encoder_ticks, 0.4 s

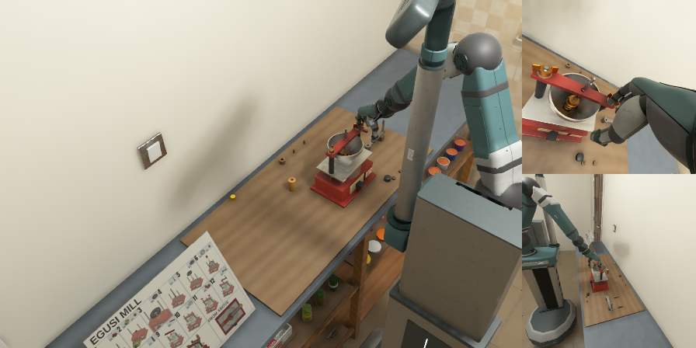R joints -69 22 122 -1 0, 232 481 245, 0 -1 -100, 36 93 -1, 41, tips 16 8 124, 15 85 126, 6 43 74. Torso joints 739. Base. Camera -890 -193 1378, 48 52 -71, 67 -74 -8
1267,2301,3440,2035,2048,41,16,8,124,15,85,126,6,43,74,739,0,0,2048

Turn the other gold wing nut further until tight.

1261,2310,3431,2029,2047,40,16,9,124,15,84,126,6,43,74,739,0,0,2048
